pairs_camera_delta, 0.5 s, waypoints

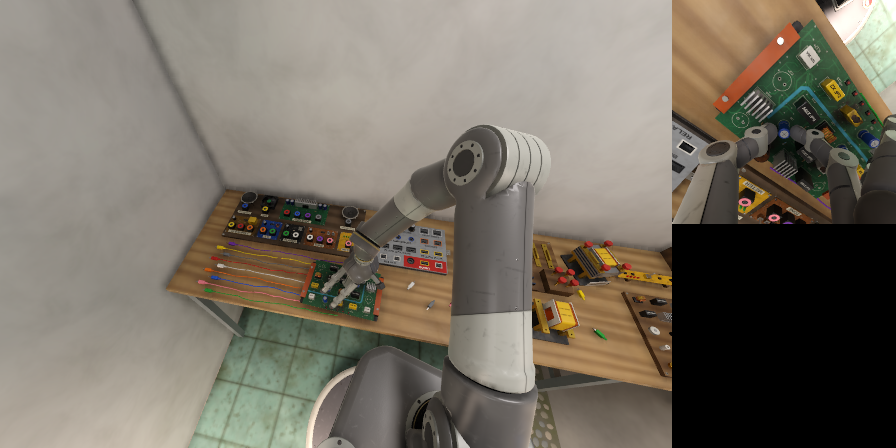R 80 209 936, -3 60 80, -85 40 -33, 16, tips 0 -21 176, 30 125 157, 0 18 178, -30 125 157. Base. Head 26 53. Camera 929, 0 -59 -80

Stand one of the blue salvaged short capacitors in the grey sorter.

position x=+0 y=+0 z=+0 grip=-16 thumb thumb_x=+0 thumb_y=+30 thumb_z=-14 index index_x=+0 index_y=-7 index_z=+6 middle middle_x=+0 middle_y=-44 middle_z=-25 ring ring_x=+0 ring_y=-7 ring_z=+6 | base forward=+0 left=+0 turn_left=+0.0 | head pan=-0.1 tilt=+0.0
